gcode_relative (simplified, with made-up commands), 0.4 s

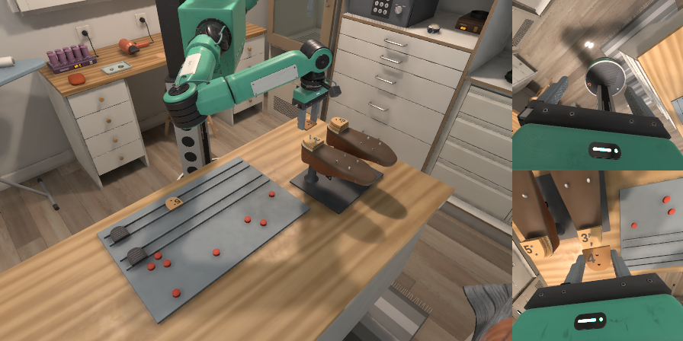R 426 -496 234, 0 0 -100, -63 -78 0, 50. L 417 184 370, 0 0 -100, 0 -100 0, 110. Base. Camera 376 -1391 797, -9 75 -65, 99 12 0

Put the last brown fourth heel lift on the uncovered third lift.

T1 G91 G1 X5.0 Y6.8 Z-0.5 A-0.2 B0.1 C0.2 S39.7
T2 G91 G1 X-0.4 Y0.2 Z0.1
